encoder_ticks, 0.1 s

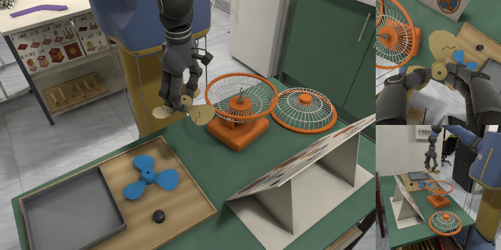R joints 127 42 -117 130 -71 19 -120, 586 -192 254, 1 1 -100, 43 -90 -1, 30, tips 0 -27 176, 15 26 178, -15 26 178. Torso joints 687. Camera 1140 -468 755, -64 32 -70, 50 87 -5
3493,2523,713,3529,1239,2265,679,30,0,-27,176,15,26,178,-15,26,178,687

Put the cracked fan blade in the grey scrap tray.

3502,2584,681,3526,1216,2249,676,15,0,5,162,15,-3,167,-15,-1,168,688
